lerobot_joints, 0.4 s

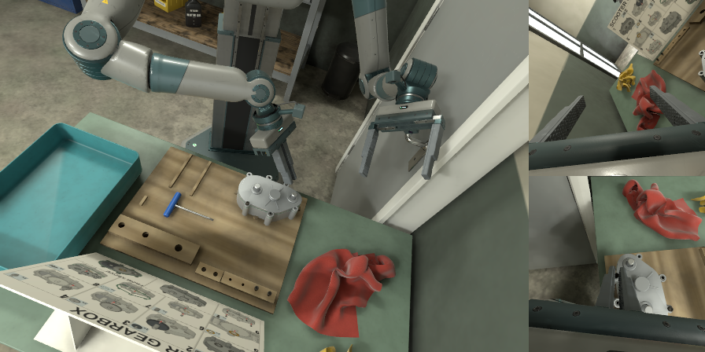R joints 64 19 -93 109 -140 60 43, 553 106 96, 33 46 -83, 81 -58 0, 8. L joints 8 27 4 128 38 -63 132, 643 289 268, 88 -32 -36, -48 -55 -68, 128. Torso joints 814. Base. Camera 1041 -102 757, -58 17 -79, 4 98 18
{"right_j1.pos": 63.9, "right_j2.pos": 19.2, "right_j3.pos": -93.5, "right_j4.pos": 108.7, "right_j5.pos": -140.3, "right_j6.pos": 60.1, "right_j7.pos": 43.4, "right_grip.pos": 7, "left_j1.pos": 7.8, "left_j2.pos": 26.9, "left_j3.pos": 3.8, "left_j4.pos": 128.1, "left_j5.pos": 37.9, "left_j6.pos": -63.4, "left_j7.pos": 131.7, "left_grip.pos": 100, "t1.pos": 813.7, "forward.pos": 0.0, "left.pos": 0.0, "turn_left.pos": 0.0}

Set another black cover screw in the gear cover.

{"right_j1.pos": 62.9, "right_j2.pos": 19.1, "right_j3.pos": -93.8, "right_j4.pos": 107.8, "right_j5.pos": -141.2, "right_j6.pos": 59.3, "right_j7.pos": 43.1, "right_grip.pos": 0, "left_j1.pos": 7.8, "left_j2.pos": 26.9, "left_j3.pos": 3.8, "left_j4.pos": 128.1, "left_j5.pos": 37.9, "left_j6.pos": -63.4, "left_j7.pos": 131.7, "left_grip.pos": 100, "t1.pos": 813.7, "forward.pos": 0.2, "left.pos": 0.0, "turn_left.pos": 0.0}
